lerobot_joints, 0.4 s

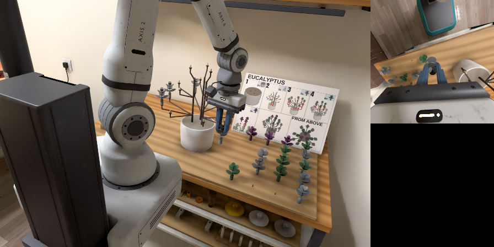R joints 32 5 139 -1 36 -19, 332 -171 1077, -1 0 -100, 22 98 -1, 19. Torso joints 613. Base. Camera -368 -353 1466, 80 36 -48, 44 -90 5
{"j1.pos": 31.9, "j2.pos": 5.3, "j3.pos": 138.8, "j4.pos": -0.8, "j5.pos": 36.2, "j6.pos": -18.9, "grip.pos": 17, "t1.pos": 612.7, "forward.pos": 0.0, "left.pos": 0.0, "turn_left.pos": 0.0}

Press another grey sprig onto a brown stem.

{"j1.pos": 18.1, "j2.pos": -2.7, "j3.pos": 141.0, "j4.pos": 0.6, "j5.pos": 42.0, "j6.pos": 11.5, "grip.pos": 0, "t1.pos": 612.7, "forward.pos": 0.1, "left.pos": 0.0, "turn_left.pos": 0.0}
